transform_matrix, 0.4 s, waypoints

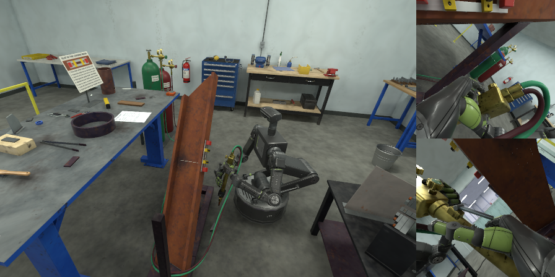R 392 91 450, -59 80 11, 79 53 30, 79, tips 115 6 68, 21 100 126, 4 100 126, -12 100 121, -33 99 105. L 365 78 651, -46 -89 1, -89 46 0, 22, tips 3 -24 122, 18 -77 126, 6 -45 63, -10 -43 56, -22 -42 51. Base. Camera 743 1473 1703, -11 -86 -50, -99 11 3
right matrix: -0.184 0.788 -0.587 0.392 -0.268 0.535 0.801 0.091 0.946 0.305 0.113 0.450; gripper: 0.079; thumb: 0.115 0.006 0.068; index: 0.021 0.100 0.126; middle: 0.004 0.100 0.126; ring: -0.012 0.100 0.121; little: -0.033 0.099 0.105
left matrix: 0.006 -0.890 -0.456 0.365 0.005 0.456 -0.890 0.078 1.000 0.003 0.007 0.651; gripper: 0.022; thumb: 0.003 -0.024 0.122; index: 0.018 -0.077 0.126; middle: 0.006 -0.045 0.063; ring: -0.010 -0.043 0.056; little: -0.022 -0.042 0.051
base: 0.000 0.000 0.000

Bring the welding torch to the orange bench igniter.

right matrix: -0.186 0.787 -0.588 0.374 -0.268 0.535 0.801 0.102 0.945 0.307 0.112 0.449
left matrix: -0.001 -0.891 -0.454 0.365 0.012 0.454 -0.891 0.078 1.000 -0.006 0.011 0.654; gripper: 0.007; thumb: 0.017 -0.057 0.111; index: 0.020 -0.041 0.114; ring: -0.011 -0.042 0.056; little: -0.021 -0.042 0.051
base: 0.000 0.000 0.001
